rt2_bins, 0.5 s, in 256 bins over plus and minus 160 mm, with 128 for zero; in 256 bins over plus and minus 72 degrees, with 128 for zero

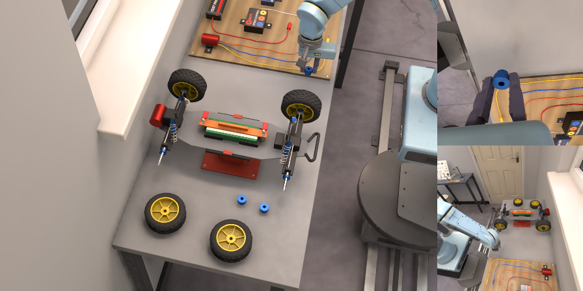R 501 66 99, 1 17 -99, 99 12 3, 24. Base. Camera 463 1164 1301, 15 -53 -83, -97 -25 -2

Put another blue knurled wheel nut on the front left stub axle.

0 119 159 173 182 102 156 199 128 128 128
